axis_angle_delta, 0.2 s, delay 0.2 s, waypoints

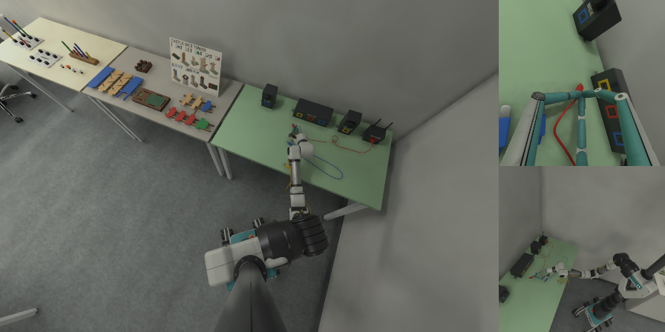R 675 -533 34, 84 -23 -48, 2 -89 45, 0, tips 0 -7 197, 5 2 197, -5 2 196. Base. Camera 46 -24 1099, 38 -11 -92, -28 -96 0

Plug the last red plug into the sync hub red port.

position: 1.2 -0.6 -1.7; rotation: -0.01 0.44 0.90 8.2; gripper: 1.5; thumb: 0.0 -0.7 0.3; index: 0.7 0.4 0.2; middle: -0.7 0.5 0.3
base: 0.0 0.1 0.0
